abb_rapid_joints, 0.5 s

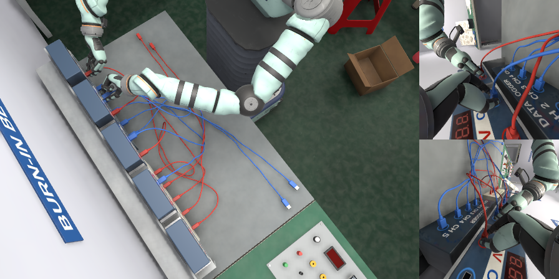R joints 53 37 -39 81 83 -48 -66, 639 -100 161, 76 6 -65, -8 100 0, 0, tips 13 31 104, 13 51 105, 6 38 53. L joints 59 27 -46 77 67 -44 -49, 641 6 162, 76 -5 -65, 4 100 -3, 2, tips 16 -31 104, 13 -53 106, 6 -38 53. Torso joints 279. Base. Camera 607 510 1094, -16 -20 -97, -81 58 1
T_ROB_R: MoveAbsJ [53.0,37.4,-39.2,81.0,83.3,-47.6,-66.1], vmax, fine, tool0;
T_ROB_R: g_MoveTo 0.3;
T_ROB_R: Set_thumb [13.0,31.3,103.8];
T_ROB_R: Set_index [13.0,50.6,105.5];
T_ROB_R: Set_middle [5.8,37.7,52.6];
T_ROB_L: MoveAbsJ [59.2,27.0,-45.6,76.7,66.6,-44.3,-49.1], vmax, fine, tool0;
T_ROB_L: g_MoveTo 2.0;
T_ROB_L: Set_thumb [16.1,-30.7,103.7];
T_ROB_L: Set_index [13.0,-52.8,105.6];
T_ROB_L: Set_middle [5.9,-37.8,52.5];
Set_torso [278.9];
Set_base [0.0,0.0,0.0];

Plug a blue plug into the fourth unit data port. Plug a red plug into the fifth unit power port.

T_ROB_R: MoveAbsJ [52.5,37.9,-39.2,82.4,82.5,-47.6,-65.0], vmax, fine, tool0;
T_ROB_R: g_MoveTo 9.5;
T_ROB_R: Set_thumb [13.6,22.4,103.9];
T_ROB_R: Set_index [13.5,57.8,104.6];
T_ROB_R: Set_middle [5.8,36.7,56.6];
T_ROB_L: MoveAbsJ [56.9,27.4,-45.1,80.7,61.2,-44.9,-45.1], vmax, fine, tool0;
T_ROB_L: g_MoveTo 8.2;
T_ROB_L: Set_thumb [16.7,-25.8,103.8];
T_ROB_L: Set_index [14.2,-56.0,105.0];
T_ROB_L: Set_middle [5.8,-37.8,52.4];
Set_base [0.3,0.0,0.0];
